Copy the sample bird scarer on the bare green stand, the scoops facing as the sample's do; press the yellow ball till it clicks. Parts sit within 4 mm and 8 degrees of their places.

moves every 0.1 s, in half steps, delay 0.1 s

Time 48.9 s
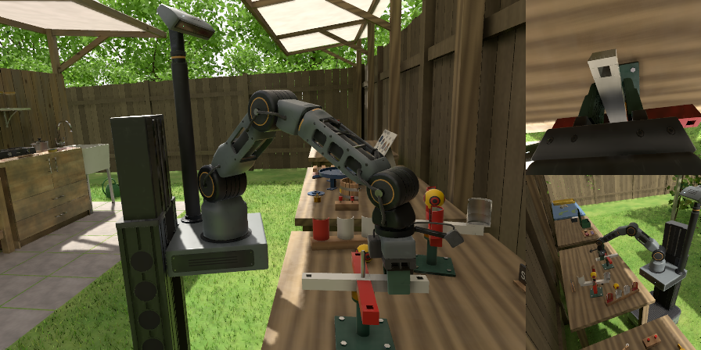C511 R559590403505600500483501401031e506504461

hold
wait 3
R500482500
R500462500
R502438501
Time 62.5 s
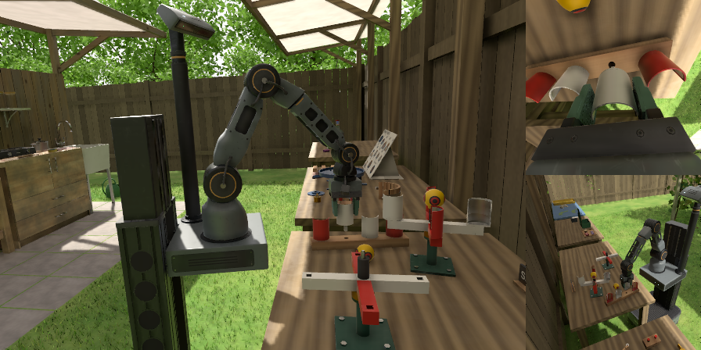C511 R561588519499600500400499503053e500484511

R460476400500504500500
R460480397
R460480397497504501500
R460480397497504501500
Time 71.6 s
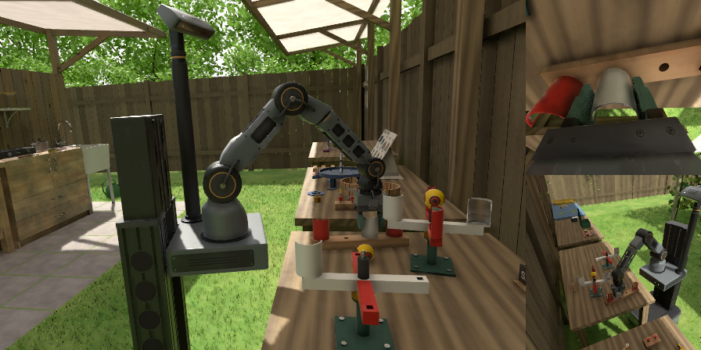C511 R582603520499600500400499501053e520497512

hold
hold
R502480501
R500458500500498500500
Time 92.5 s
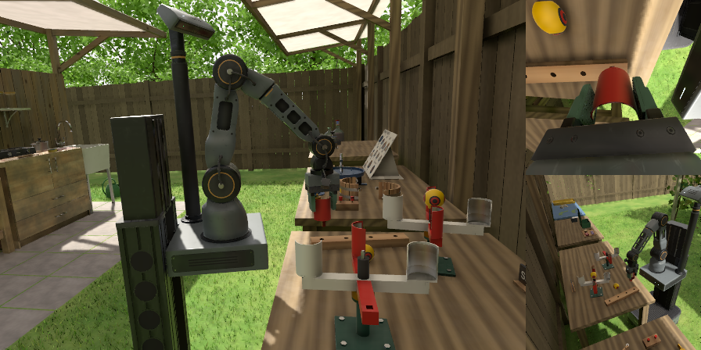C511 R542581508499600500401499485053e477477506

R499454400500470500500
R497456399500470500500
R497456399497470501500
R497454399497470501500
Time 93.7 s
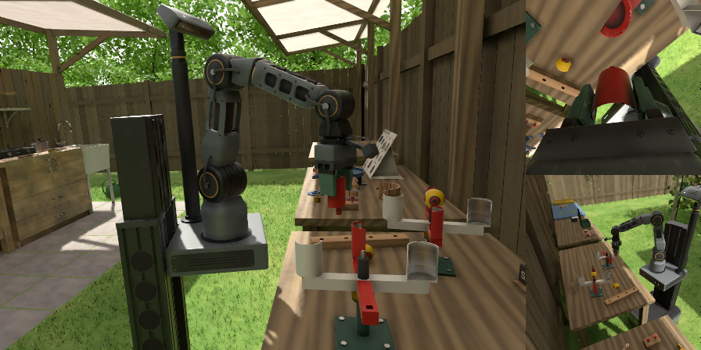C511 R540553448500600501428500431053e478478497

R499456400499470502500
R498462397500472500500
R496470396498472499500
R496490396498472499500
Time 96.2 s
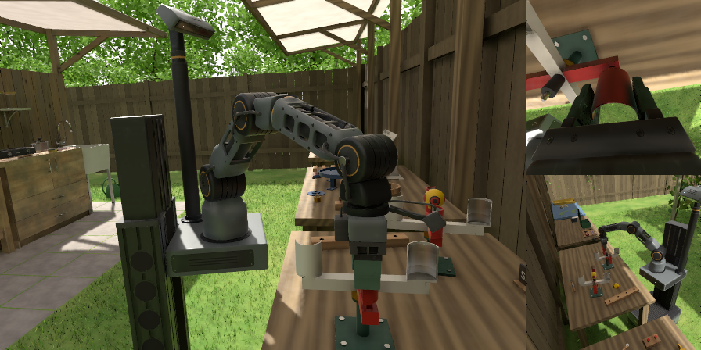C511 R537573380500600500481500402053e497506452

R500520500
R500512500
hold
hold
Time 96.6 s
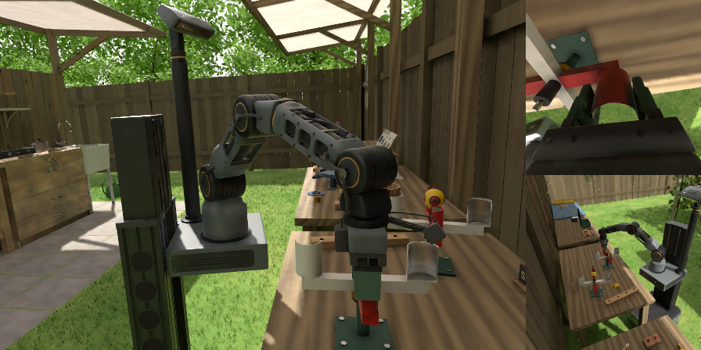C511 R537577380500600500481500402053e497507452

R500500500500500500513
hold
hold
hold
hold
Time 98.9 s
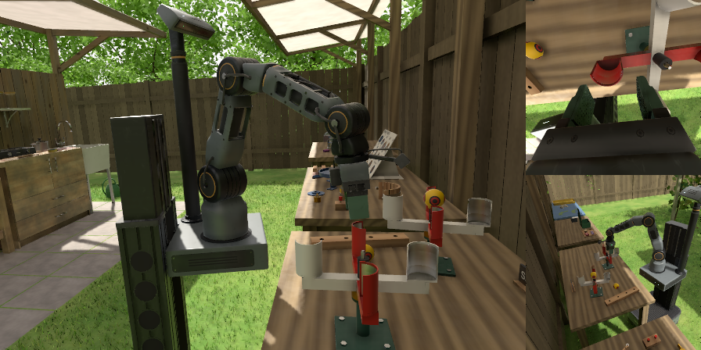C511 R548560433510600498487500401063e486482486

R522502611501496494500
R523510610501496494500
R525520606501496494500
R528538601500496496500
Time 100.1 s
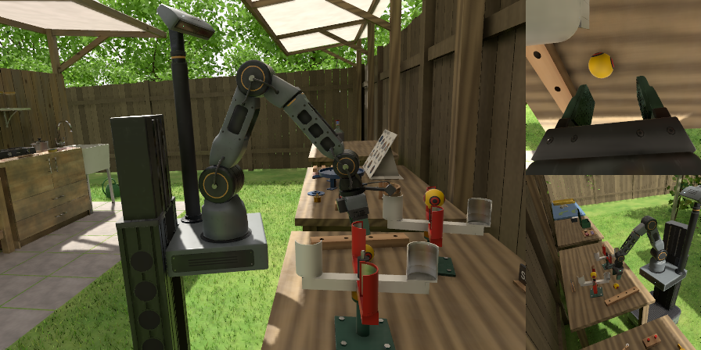C511 R565594485519598498493500400063e497483498

R516546522501498498500
R508524511
R504508502501500498500
hold
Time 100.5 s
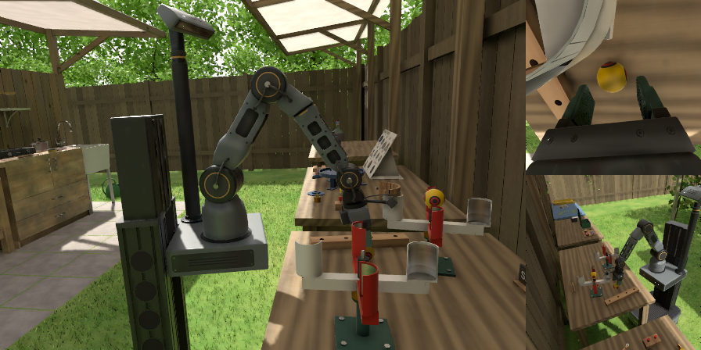C511 R568602489520598499494500400063e506487499

hold
R502514501
R504530502
R508544502
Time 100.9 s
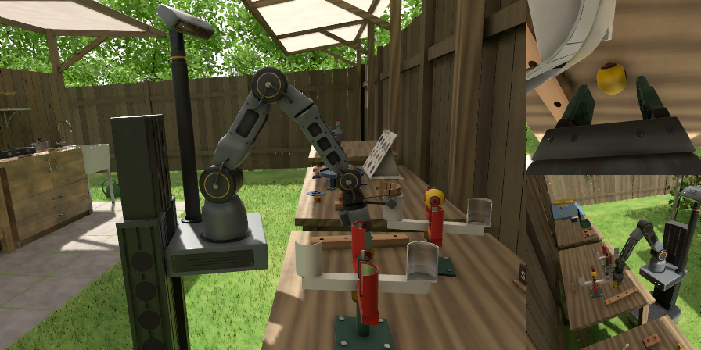C511 R568604489521598499494500400063e507488499

R511546501500500500460
R509542500500500500460
R506534501500500500460
R503520499
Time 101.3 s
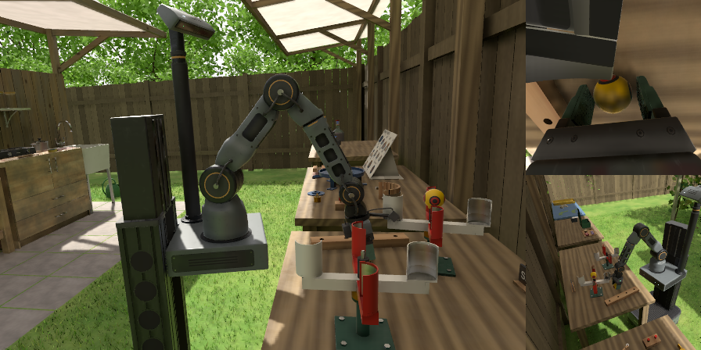C511 R570613490520598499494500400063e514493498

hold
R500500500500500500460
R500500500500500500460
R500500500500500500490
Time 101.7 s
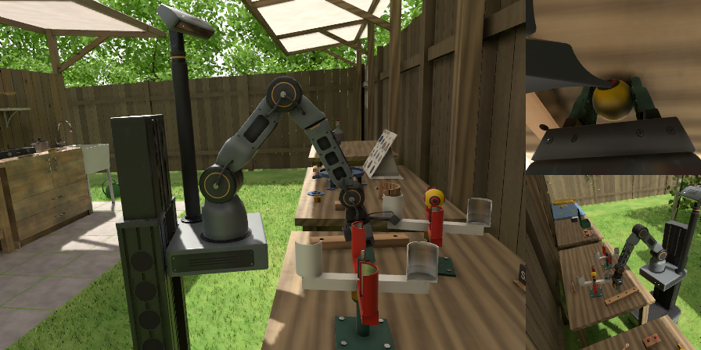C511 R570615490520598499494500400050e516495497

R500500500500500500490
R500500500500500500490
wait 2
R496482500
R490460497
R485434485
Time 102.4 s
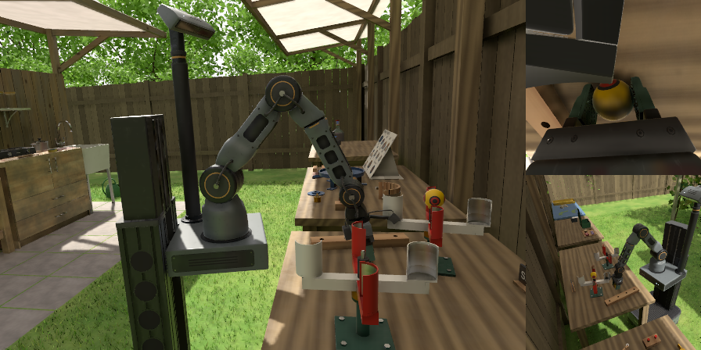C511 R570613490520598499494500400049e515494498

R480416474500502500500
R475406466500504500500
R472402463
R473402461499504502500
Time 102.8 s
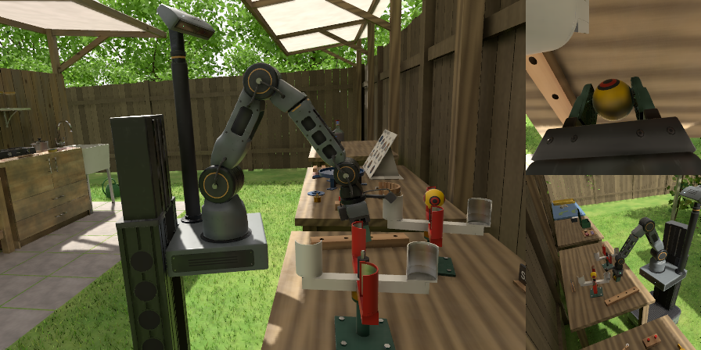C511 R565595484521598499492500400049e501485498

R475402457
R475406448500504500500
R474412439500506500500
R476424426500506500500
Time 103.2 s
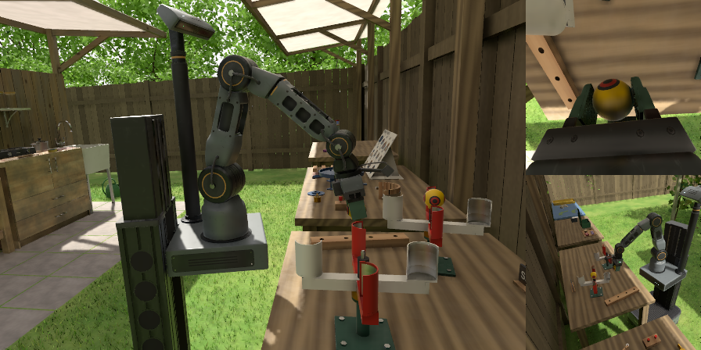C511 R559575474521598498490500401049e485479499

R480436414499506502500
R481450404499506502500
R482460398499506502500
R483468396500508500500
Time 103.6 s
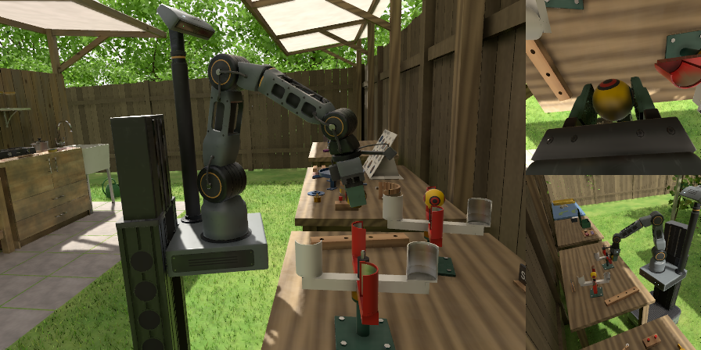C511 R554562456520598497486500401049e479478498

R484474394498508499500
R485480392498506499500
R486488390499506502500
R486502390499508502500
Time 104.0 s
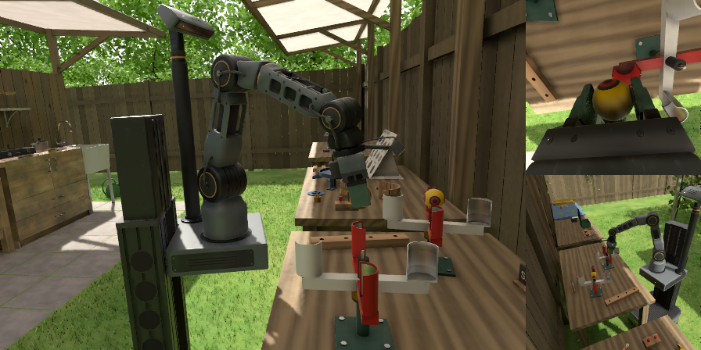C511 R551557434520598497481501402049e482479492

R485516392
R485530401498506499500
R488540412
R492536434
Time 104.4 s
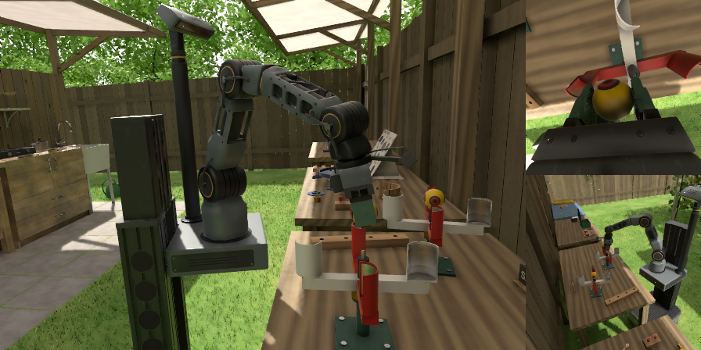C511 R547560413520598496477501403049e488484479

R495528459500502500500
R497514480
hold
hold
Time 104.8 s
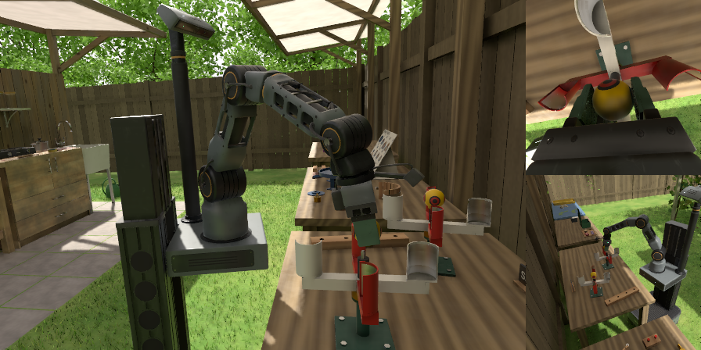C511 R546565405520598496476501403049e490488472

hold
hold
R496508503
R491516504
R491518504
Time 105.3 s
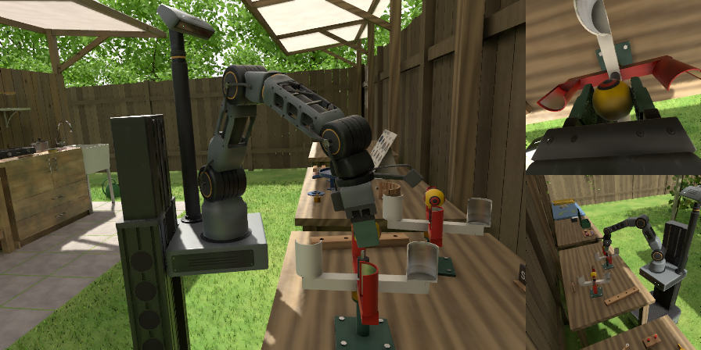C511 R546566405520598496476501403049e490488472

R496518503
R500518500
R500518500
R500516500
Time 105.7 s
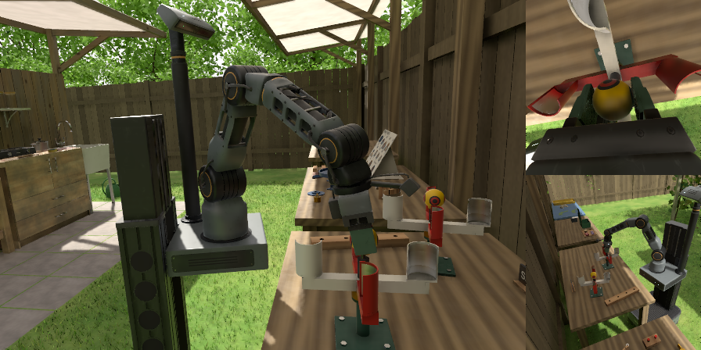C511 R545570406520598496476501403050e490488472

R500516500
R500510500
hold
hold
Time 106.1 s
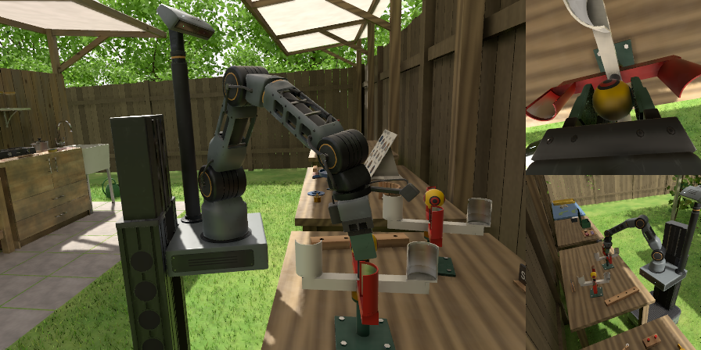C511 R545572406520598495476500403049e491489471

R500512500
R503520499
R503528499
R503532499
R505534498
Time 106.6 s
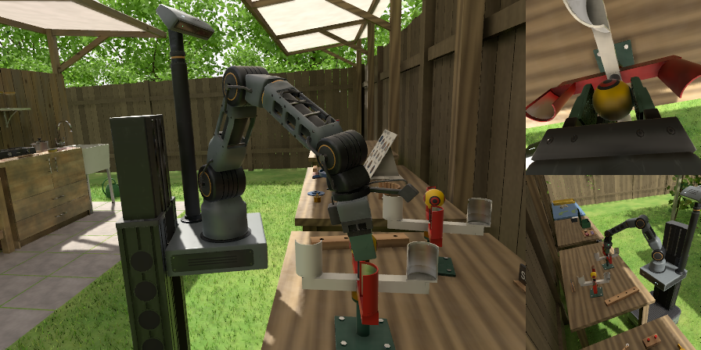C511 R545572406521598495476500403050e491489471

hold
hold
R503524499
R503514499
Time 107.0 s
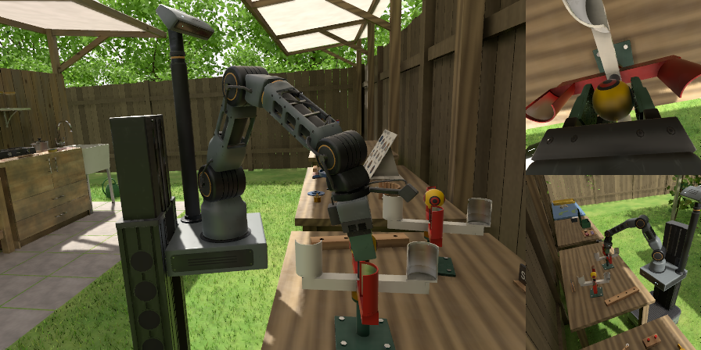C511 R545572406521598494475499403049e491489471

R503506499
R503498499
R503496499
hold
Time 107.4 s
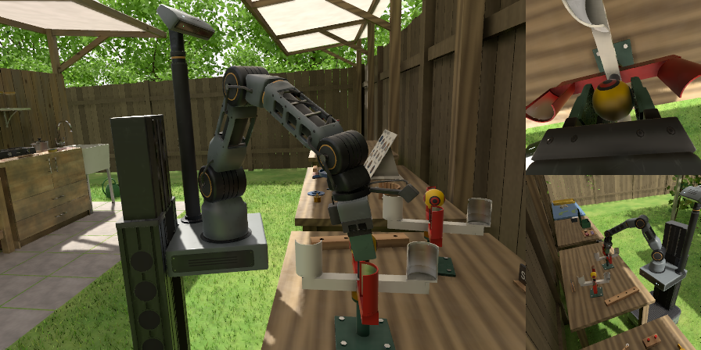C511 R545572406520598494475499403049e491489471

hold
R503496499503500499518
hold
hold
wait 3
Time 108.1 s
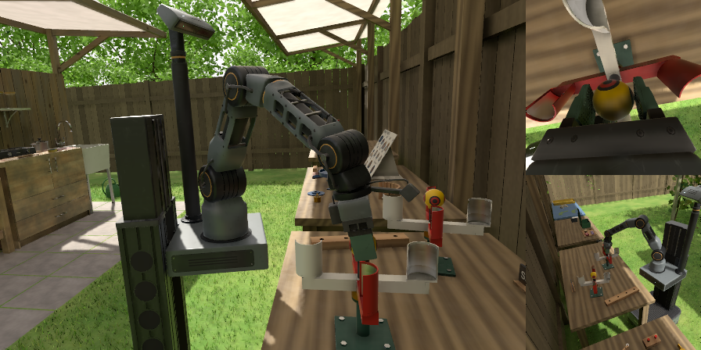C511 R545572406520598495475500403060e491489471

R500500500500500500500
hold
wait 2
R500484500
R500464500
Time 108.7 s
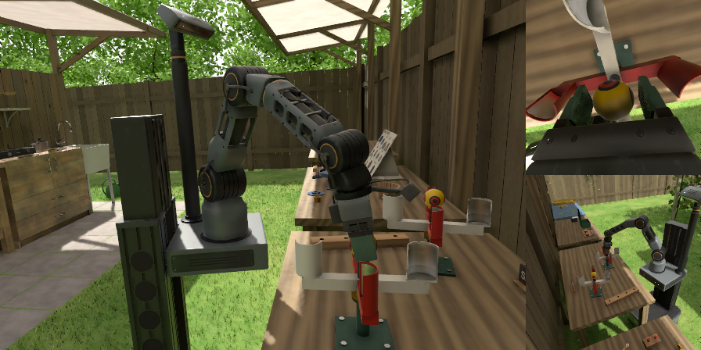C511 R545572406520598495475500403067e491489471

R499438502
R500420500
R500410500
R500412500
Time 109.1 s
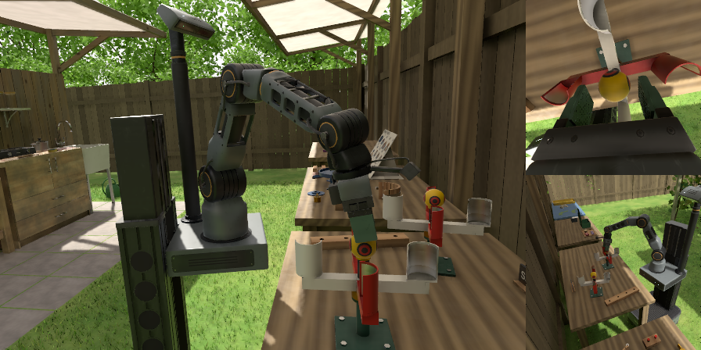C511 R545560406520598495475500403067e489487474

R500432500
R500454500
R501478498
hold
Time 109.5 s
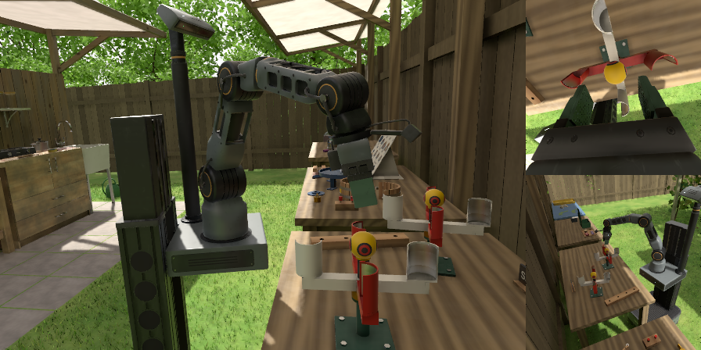C511 R545545406520598495475500403067e487485477

hold
hold
hold
hold
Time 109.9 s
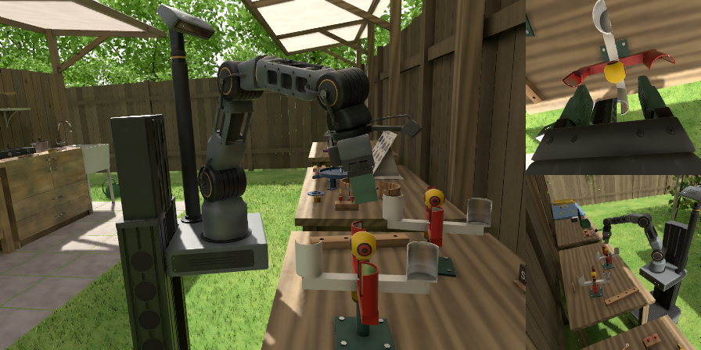C511 R545544405520598495475500403067e487485476

hold
hold
hold
hold
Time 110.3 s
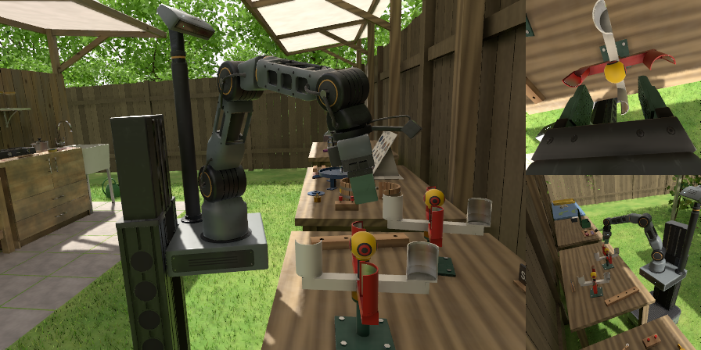C511 R545545406520598495475500403067e487485476

done
